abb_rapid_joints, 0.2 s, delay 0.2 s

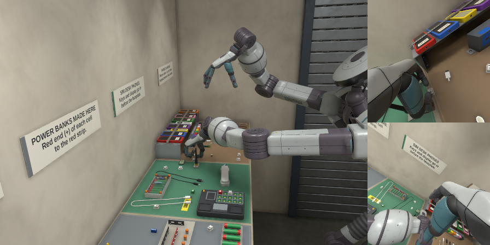R joints 125 37 -51 101 68 -112 51, 722 -151 484, 0 0 -100, 100 0 0, 119, tips 21 -14 152, 30 130 154, 6 130 154. L joints 112 -3 -94 59 51 -68 70, 894 -250 18, -1 0 -100, -100 2 1, 9, tips 24 -37 133, 26 -79 135, 9 -55 92. Torso joints 413. Base. Camera 599 1330 773, 20 -93 -31, -98 -20 -4
T_ROB_R: MoveAbsJ [124.7,36.8,-50.7,101.4,67.9,-112.2,51.4], vmax, fine, tool0;
T_ROB_R: g_MoveTo 119.0;
T_ROB_R: Set_thumb [21.4,-13.6,151.9];
T_ROB_R: Set_index [29.9,129.6,153.6];
T_ROB_R: Set_middle [5.8,130.3,154.5];
T_ROB_L: MoveAbsJ [112.2,-3.2,-93.8,59.2,51.2,-68.2,70.4], vmax, fine, tool0;
T_ROB_L: g_MoveTo 9.0;
T_ROB_L: Set_thumb [24.0,-37.5,133.1];
T_ROB_L: Set_index [26.2,-79.0,135.5];
T_ROB_L: Set_middle [8.9,-54.7,92.2];
Set_torso [412.7];
Set_base [0.0,0.0,0.0];

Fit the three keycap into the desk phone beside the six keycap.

T_ROB_R: Set_thumb [21.2,-13.5,151.9];
T_ROB_R: Set_index [30.0,129.5,153.6];
T_ROB_R: Set_middle [5.7,130.2,154.5];
T_ROB_L: MoveAbsJ [111.3,-3.5,-94.0,58.6,50.3,-67.5,70.6], vmax, fine, tool0;
T_ROB_L: g_MoveTo 9.4;
T_ROB_L: Set_thumb [24.1,-37.1,133.1];
T_ROB_L: Set_index [26.2,-79.2,135.5];
T_ROB_L: Set_middle [8.9,-54.8,92.3];
Set_base [0.1,0.1,0.0];
